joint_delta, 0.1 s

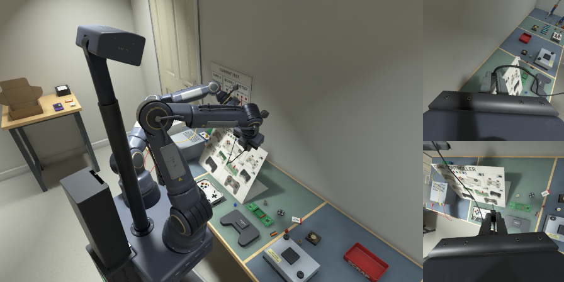R joints -91 40 -112 110 46 67 -37, 416 -155 396, 38 29 -88, 10 -96 -27, 11. L joints 24 62 75 64 -44 60 -41, 645 29 368, 27 -74 -62, -94 -34 0, 11. Torso joints 587. Base. Camera -269 -634 980, 59 59 -56, 70 -72 -2

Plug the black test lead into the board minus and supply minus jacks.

R502498500500499499497489 L496502498496499499500489 B500500500
